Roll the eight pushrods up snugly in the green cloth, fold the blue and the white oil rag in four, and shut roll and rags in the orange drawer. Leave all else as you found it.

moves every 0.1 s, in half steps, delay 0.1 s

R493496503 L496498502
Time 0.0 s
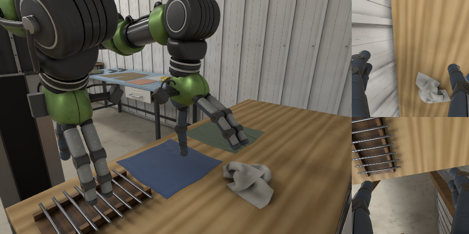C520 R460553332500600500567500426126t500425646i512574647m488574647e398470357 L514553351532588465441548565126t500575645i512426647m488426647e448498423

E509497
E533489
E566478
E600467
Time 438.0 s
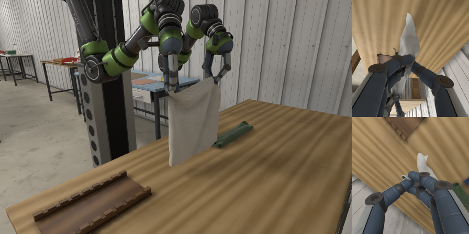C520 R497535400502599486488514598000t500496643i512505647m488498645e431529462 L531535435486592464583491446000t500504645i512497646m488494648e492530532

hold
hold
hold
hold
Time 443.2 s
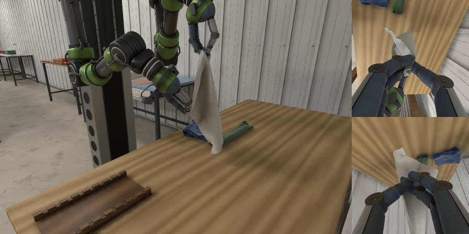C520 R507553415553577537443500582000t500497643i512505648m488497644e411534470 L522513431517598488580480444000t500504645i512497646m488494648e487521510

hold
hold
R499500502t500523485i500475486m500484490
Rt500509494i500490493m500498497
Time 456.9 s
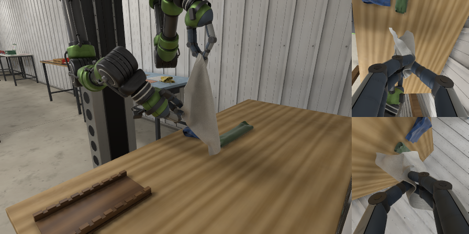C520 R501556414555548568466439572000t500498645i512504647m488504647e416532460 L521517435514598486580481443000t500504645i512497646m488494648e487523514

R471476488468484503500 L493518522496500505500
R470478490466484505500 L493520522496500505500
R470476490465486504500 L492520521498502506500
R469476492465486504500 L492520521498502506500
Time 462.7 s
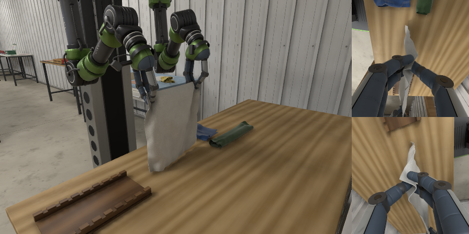C520 R481546412517598505443506582000t500498645i512503647m488504647e406535475 L517544451494598483577494437000t500504645i512497646m488494648e484533543

R519526482502500501500 L520526483
R522528481 L522528481502500501500
R522528481 L522528481
R522528481 L522528481502500501500
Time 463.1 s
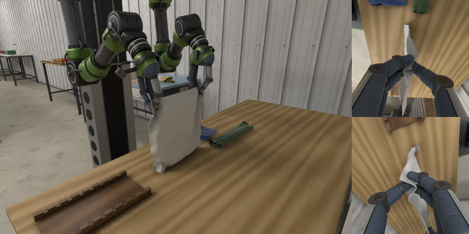C520 R484550409517598506443504582000t500498645i512503647m488504647e409535473 L520548448492598483577495437000t500504645i512497646m488494648e485533541

R522528481502500501500 L522528481
R520528483 L522528481
R522528481 L522528481
R522528481 L520530483502500501500
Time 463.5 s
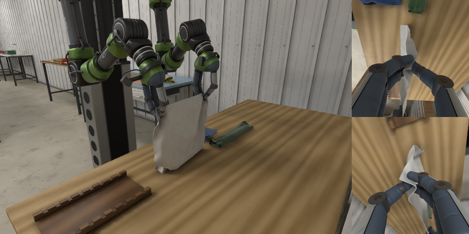C520 R488555406516598507443503582000t500498645i512503647m488504647e411534471 L524553444492598484577496437000t500504645i512497646m488494648e486532539

R522528481 L520530483
R520530483 L522528481
R522530481502500501500 L522528481
R522528481 L522528481
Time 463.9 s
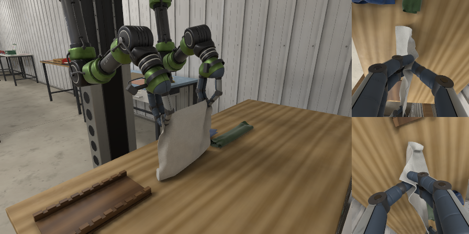C520 R491560402516598507443503582000t500498645i512503647m488504647e413534469 L527558441491598485577497437000t500504645i512497646m488494648e488532536

R522528481 L522528481502500501500
R520528483 L522528481
R522528481 L522528481
R522528481500500500500 L520530483
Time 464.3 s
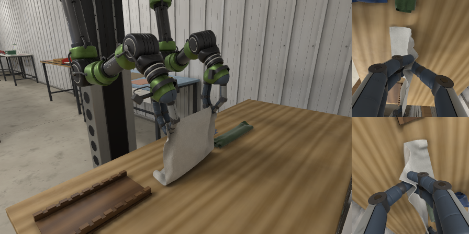C520 R495565399515598508443502582000t500498645i512503647m488504647e416533466 L531563438491599486577498437000t500504645i512497646m488494648e489531533

R520528480 L522528481499500502500
R520528480502500501500 L520528480
R520528480 L520528480
R522528481 L520528483502500501500
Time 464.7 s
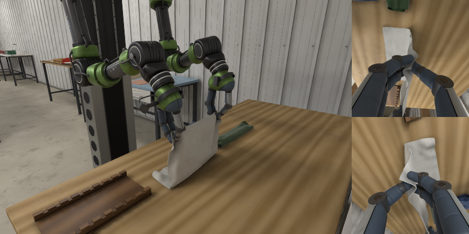C520 R499569396515598509443501582000t500498645i512503647m488504647e419532463 L535568434490598486577499437000t500504645i512497646m488494648e491530531

R520528483 L522528481
R520526483 L520526483
R518524486 L519524484
R515520486499500502500 L515520486
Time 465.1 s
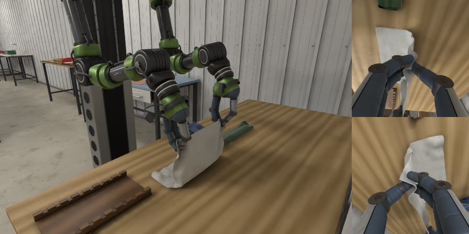C520 R502574393514598510443500582000t500498645i512503647m488504647e422531461 L538572431489598486577500437000t500504645i512497646m488494648e493528527

R512514491 L512514491
R506510495 L506510495
R504504498500500500500
hold
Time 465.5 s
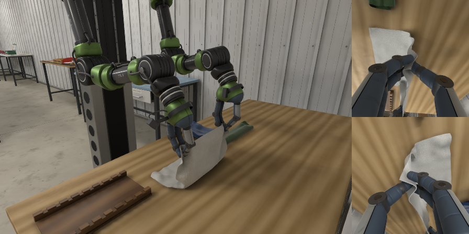C520 R504577390514599509443500582000t500498645i512503647m488504647e424530459 L540575429489598486577500437000t500504645i512497646m488494648e495527525

hold
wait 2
R498500503499500502500 L498500503
R495500506496500502500 L495500506500500497500
R490502510490500503500 L490502510500500493500
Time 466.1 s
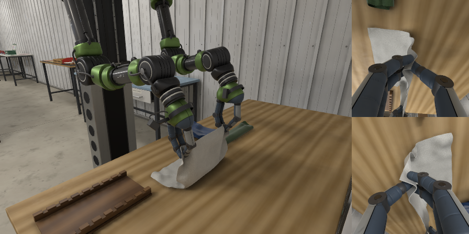C520 R505578390514599509443500582000t500498645i512503647m488504647e424530458 L541576428489598486577500437000t500504645i512497646m488494648e495527525

R486502515486498505500 L486504515500500490500
R481502518482498504500 L481508518501498486500
R479504522478498506500 L479510522500498483500
R479506522476500505500 L479510522499498482500
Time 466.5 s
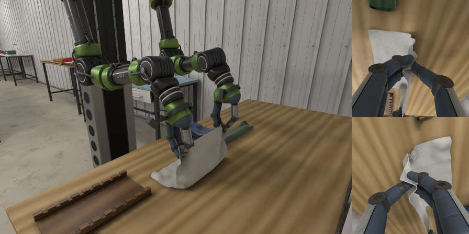C520 R503578391512599504443504582000t500498645i512503647m488504647e422531461 L539577430494599487577496437000t500504645i512497646m488494648e493528528

R478510523478500506500 L478512523496500482500
R479512522480500503500 L479514522495500484500i500522487
R479512522483500500500 L478516523495500486500
R479514522487500498500 L479516522494500488500
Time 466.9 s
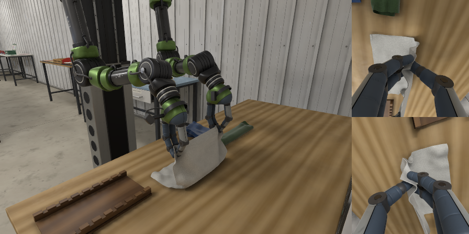C520 R499580394509599491442512581000t500498645i512503647m488504647e417533467 L536579433504599485577487437000t500504645i512497646m488494648e488531533

R480514520488500496500 L480518520494500488500
R480516520489500494500 L478520519494500491500
R480518520489500494500 L480520517494500491500
R480518520490500493500 L480522520493500492500
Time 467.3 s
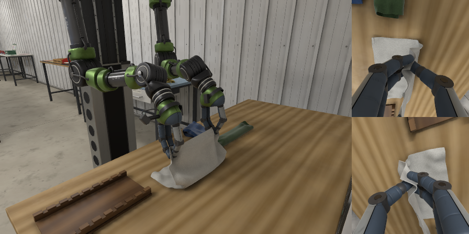C520 R496582397511598484443519580000t500498645i512503647m488504647e411534472 L533582436511598482576480438000t500504645i512497646m488494648e485533539

R480518520490498493500 L480520520492500491500
R480518520492498494500 L480522520493500492500
R481518518492500494500 L481520518493500492500
R482520517492500494500 L482520517493500492500
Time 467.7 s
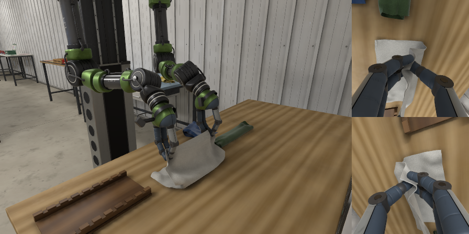C520 R493585400515597479443525578000t500498645i512503647m488504647e405535476 L530585439515596478575475439000t500504645i512497646m488494648e483534545

R485520514492500494500 L484522515493500492500
R486522515494500495500 L486522515495500494500
R488520513492500497500 L488522513495500494500
R488522513495500496500 L488522513496500495500
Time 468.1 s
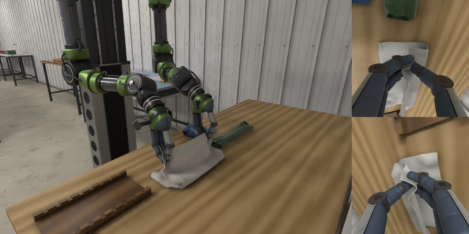C520 R491589402518595475444530577000t500498645i512503647m488504647e401535480 L527589441519595475574469440000t500504645i512497646m488494648e481534549

R488520513494500495500 L488522513496500495500
R486520512 L489520512496500495500
R488522513495500496500 L489520512496500495500
R489522512495500496500 L486522512496500495500
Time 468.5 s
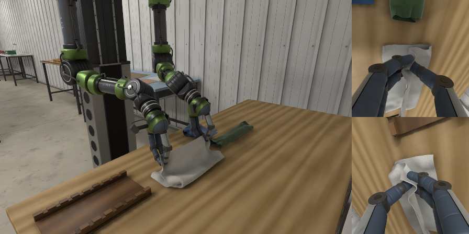C520 R489592404520594472445534576000t500498645i512503647m488504647e398535482 L526592443522594473573466441000t500503645i512497646m488494648e480535552

R489522512494500495500 L488522513496500495500
R489520512 L489522512496500495500
R489518512495500496500 L490518510496500495500
R491518508 L491518508
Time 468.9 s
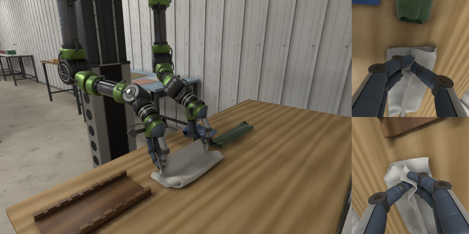C520 R487596405522593470446537575000t500498645i512503647m488504647e395534483 L524596445524593471572463441000t500503645i512497646m488494648e480535554

R491518508497500498500 L491516508497500498500
R492516507 L491516508
R492514507 L494514508
R494512505497500500500 L495514506498500499500
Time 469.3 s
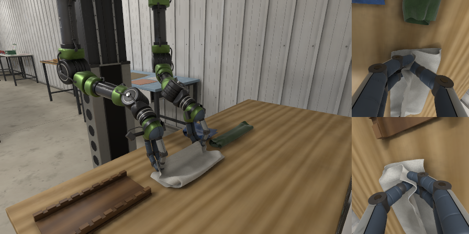C520 R486599407523592468446539575000t500498645i512503647m488504647e394534484 L523599446526592470571461442000t500503645i512497646m488494648e479535555

R495512506 L495512506
R496508505498500499500
R496506505 L496506505
hold
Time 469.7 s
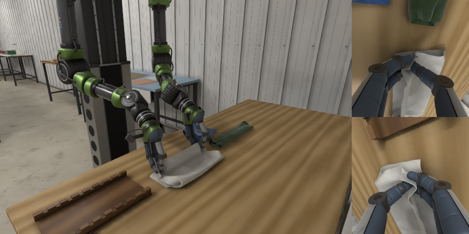C520 R485601407523592467446540574000t500498645i512503647m488504647e394534484 L522601447526591469571460442000t500503645i512497646m488494648e479535556

hold
hold
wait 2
R496498505t500525483i500479488m500480488 L495498504t500474483i500518489m500523486
R492496507t500507493i500496495m500496495 L492498507t500492493i500503496m500507494
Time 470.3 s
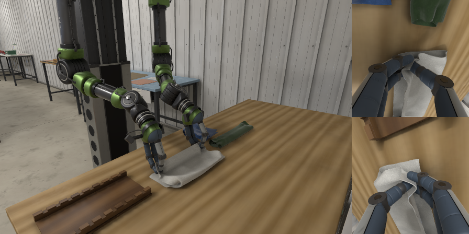C520 R485601407523592467446540574000t500498645i512503647m488504647e393534484 L522602447526591469571460442000t500503645i512497646m488494648e479535556

R490496510t500484500i500515499m500514499 L491496508t500514499i500484500m500488498
R490496510t500480501i500516500m500520501 L490496510t500520501i500478501m500481499
R490498510t500473502i500522500m500522501 L490496510t500526502i500477501m500479499
R489498512t500484501i500515501m500513501 L489498512t500516501i500486501m500487500
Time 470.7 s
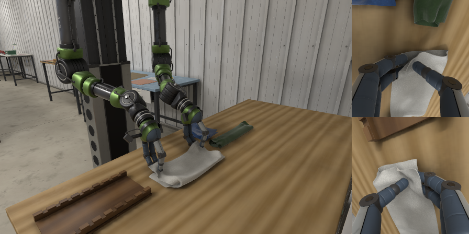C520 R484601409523592467446540574015t500484645i512515646m488517646e392534485 L521601448527591469571460442017t500516645i512483646m488483646e479535557

R489498512t500493500i500508500m500505500 L489498512t500507500i500495500m500495500
R489498512 L489498512t500500501
R490496510 L490498510t500499501m500501501
R490496510t500501500 L490498510t500499500i500501500
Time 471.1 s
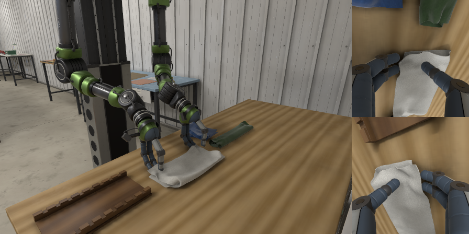C520 R482601410523592467446540574035t500473645i512525646m488526646e390534486 L519601449526591469571460442036t500527645i512474646m488474646e479535559

R490496510 L490498510
R490498510 L490498510
R491498508 L491498508
hold
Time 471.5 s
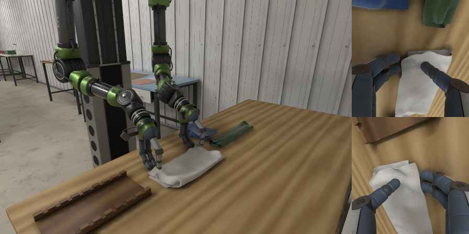C520 R481601411523592467446540574035t500474645i512525646m488526646e388533487 L517601451526591469571460442034t500526645i512475646m488475647e478535560

hold
L499498502
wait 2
R499496502 L499496502
R498492503502500501500 L498492503502500501500
R498484503506500505500 L496484505504500505500
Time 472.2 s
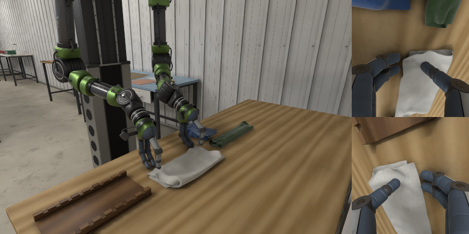C520 R480601412523592467446540574035t500474645i512525646m488526646e388533488 L517601451526591469571460442034t500526645i512475646m488475647e478535561

R496476505510500507500 L496478505507500508500
R496470505511500508500 L496470505509500512500
R496466505513500510500 L498466506510500513500
R499462504516502512500 L502460507514500515500
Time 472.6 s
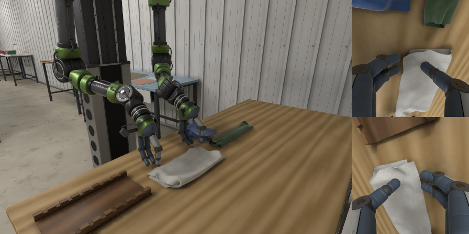C520 R480598412520594471445535576035t500474645i512525646m488526646e388533488 L517598451523593472573464441034t500526645i512475646m488475647e478535561

R504460501518504513500 L508458509516500515500
R511456498520508513500 L521452508518500516500
R518452493522512514500 L533448510520500517500
R523448492524514515500 L543446510522500517500
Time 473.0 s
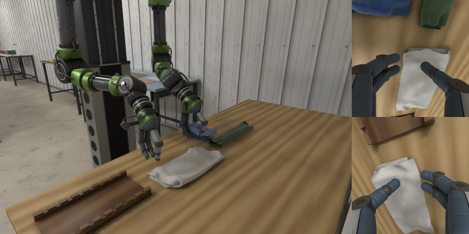C520 R480592412514597480445524580035t500474645i512525646m488526646e392534486 L518592453515597480575475439034t500526645i512475646m488475647e479535559

R526448489524516515500 L544444511524500518500
R526450489522514514500 L544446511522500517500
R523454490520514513500 L540450510521500516500
R518464493517510510500 L531460508516500512500
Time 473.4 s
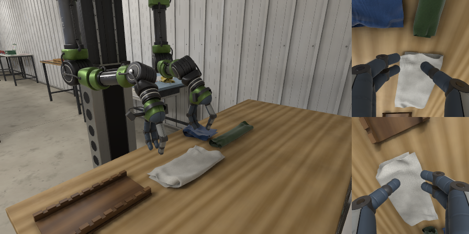C520 R484584411504600492450509586035t500474645i512525646m488526646e401535479 L525583454506600492577491437034t500526645i512475646m488475647e481535552

R512472497512508507500 L522472507511500508500
L511484506
hold
L500496503
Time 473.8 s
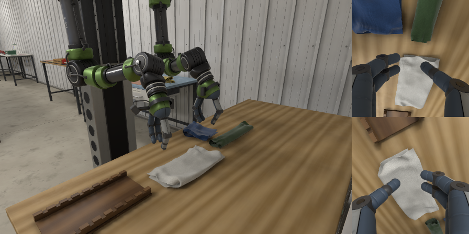C520 R487579410500600500454500589035t500474645i512525646m488526646e408535475 L529578455500600499577500437034t500526645i512475646m488475647e483534547

hold
hold
hold
hold
R503500502500502500500t500495500i500505500m500505500 L500498503t500501500i500499500m500499499
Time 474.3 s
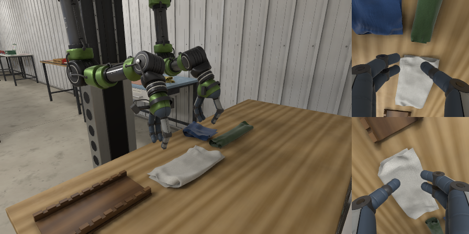C520 R487579410500600500455500589035t500474645i512525646m488526646e408535474 L529578456500600500577500437034t500526645i512475646m488475647e484534546

R505500504500506500500t500486500i500513500m500513500 L501498506
R512504507500514500500t500479500i500521500m500521500 L503498512500498500500m500499500
R518506509500520500500t500474500i500526500m500526500 L507498518
R524508511500526500500t500473500i500528500m500528500 L509496522500496500500
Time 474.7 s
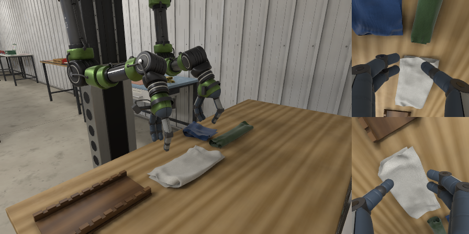C520 R488579410500600500459500591064t500459645i512540647m488540647e409535474 L530578456500600500578500437036t500527645i512474646m488474646e483534547

R529508512500530500500t500474500i500528500m500526500 L511496526
R532508514500532500500t500482501i500521500m500521500 L512496527500496500500
R533510512500534500500t500488500m500513499 L512496527
R535510514500534500500t500494499 L512496527500496500500
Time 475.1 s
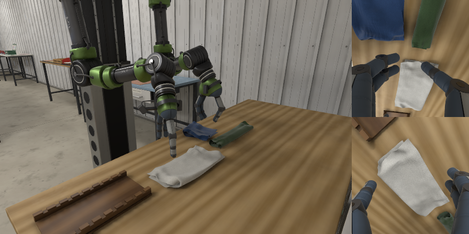C520 R493581412499600500474499597125t500430646i512572647m488571647e413534472 L532577460499600500579500438036t500527645i512474646m488474647e483534549

R533510512500534500500i500501500 L511496528
R533508512500534500500 L511496528500496500500
R530510513500534500500t500499500 L511496528
R529512512500534500500 L511496526
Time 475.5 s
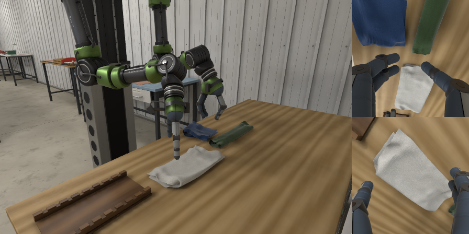C520 R498583414499600501493499600126t500425645i512574647m488574646e419533470 L534577464499600500580500440036t500527645i512474646m488474647e482534551

R526514512500534500500 L510496523501498498500
R523516510500534500500 L509498522
R521516508500534500500 L507498520
R517518508500534500500 L507498520500498500500
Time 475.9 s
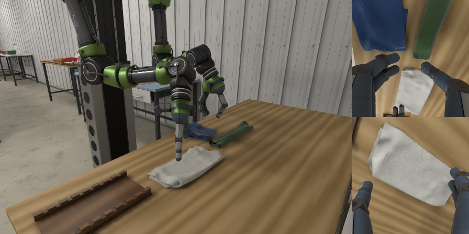C520 R503585415499600501512499599126t500425645i512574647m488574646e425532468 L536576468500600500581500441036t500527645i512474646m488474647e481535553

R517518508500534500500 L508498519
R514520508500534500500 L508498519500498500500
R515520506500534500500 L508500519
R514520508500534500500 L507500518
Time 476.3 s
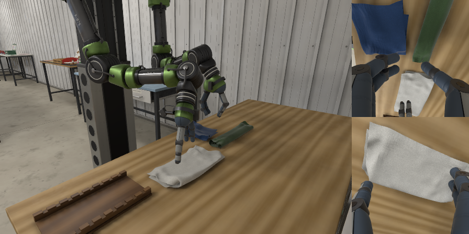C520 R506589417500600501531499595126t500425645i512574647m488574646e431530466 L537576471500600500581500442036t500527645i512474646m488474647e481535555

R514518508500534500500 L507500518500498500500
R514520508500532500500 L507498518
R512520507500530500500 L507498518
R511520506500526500500 L505498514
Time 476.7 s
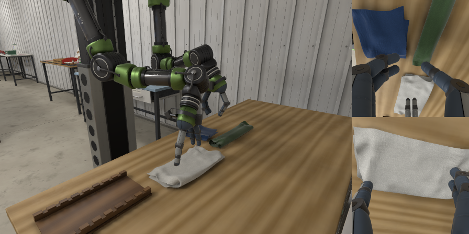C520 R508592418500600501548499588126t500425645i512574647m488574646e436528465 L539576474500600500582500442036t500527645i512474646m488474647e480535556

R509520504498520499500 L503498512
R505520504500514500500 L503498510
R500520503500510500500 L502498507
R499520502 L501500506
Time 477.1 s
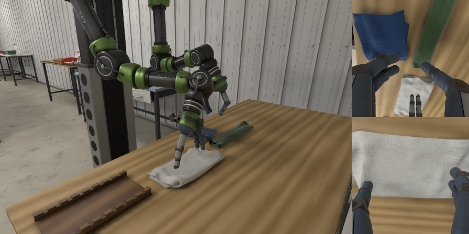C520 R510595418500600501557500582126t500425645i512574647m488574646e440526464 L539576475500600500582500442036t500527645i512474646m488474647e479535557

R497520500500504500500 L502500504
R497520500
R497518500500502500500 L500498503
R499514502 L500498503
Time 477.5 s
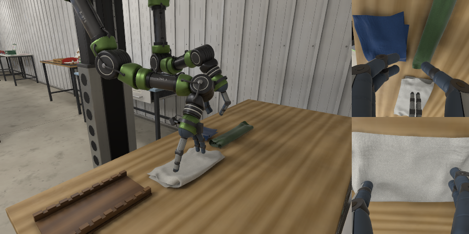C520 R510599418500600501560500580126t500425645i512574647m488574646e441525463 L540576476500600500582500442036t500527645i512474646m488474647e479535558

R499508502500502500500
hold
hold
hold
hold
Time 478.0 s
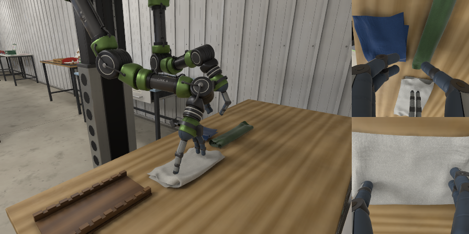C520 R510601418500600501560500580126t500425645i512574647m488574646e442525463 L540576476500600500582500442036t500527645i512474646m488474647e479535558

hold
R498500499
L497500500
hold
hold
L497498500
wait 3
R497502500
R497504500
R499508502
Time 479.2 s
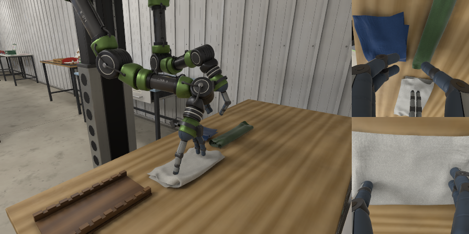C520 R510601418499600501560500580126t500425645i512574647m488574646e442525463 L540576476500600500582500442036t500527645i512474646m488474647e479535558

R499508502
R499510502
R499510502
R499510502
